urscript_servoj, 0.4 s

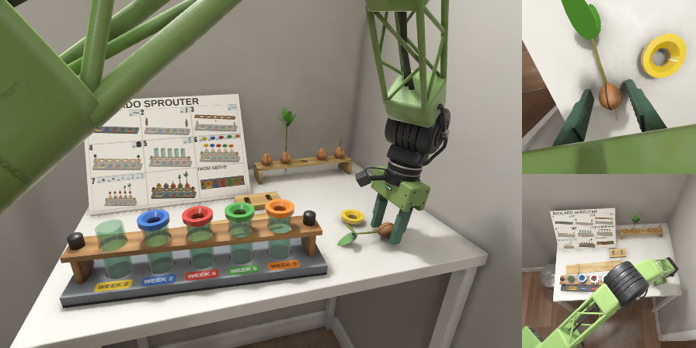R joints 12 53 88 6 43 27, 929 -164 13, -6 8 -99, 68 73 2, 54. Torso joints 680. Base. Camera 310 -217 402, 79 47 -40, 51 -86 -1
servoj([0.2056, 0.9194, 1.5429, 0.1011, 0.7574, 0.4688])
rq_move(122)
set_torso([0.680])
set_base([0.000, 0.000, 0.0000])

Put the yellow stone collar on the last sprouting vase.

servoj([0.2060, 0.9021, 1.5374, 0.0988, 0.7806, 0.4717])
